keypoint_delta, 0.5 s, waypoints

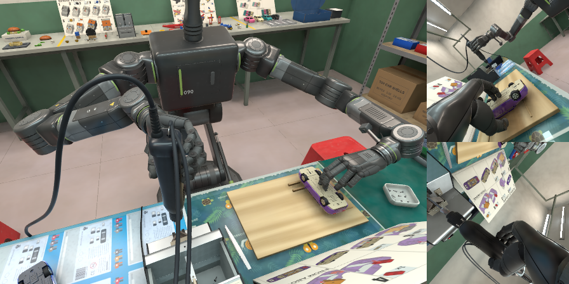R -77 280 279, -4 -4 -100, 100 6 -4, 35, tips 15 21 124, 22 71 125, 5 71 125, -12 71 122, -28 70 109. L 322 515 454, -47 87 -17, 83 50 25, 48, tips 15 -16 124, 24 -78 125, 6 -79 125, -10 -40 66, -22 -39 60. Base. Camera 1312, -1 61 79, 100 2 0

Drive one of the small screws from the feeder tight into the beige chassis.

R500485500516501499485499500t495536487i499481495m499490497r500495499l499497499 L497513499495496502518514508t500500500i500500501m500517498r500500500l500500500 B500500500
